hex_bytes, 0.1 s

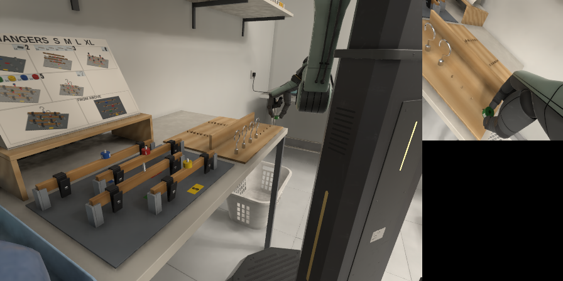R 320 274 1083, 0 100 1, -95 0 30, 7, tips 20 39 148, 21 77 149, 8 53 78, -13 50 69. Base. Camera 346, 1 36 93, 100 -2 0

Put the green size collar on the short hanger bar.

84D8577CD800800800FFF8008008008008008008007F780E800800800800800800
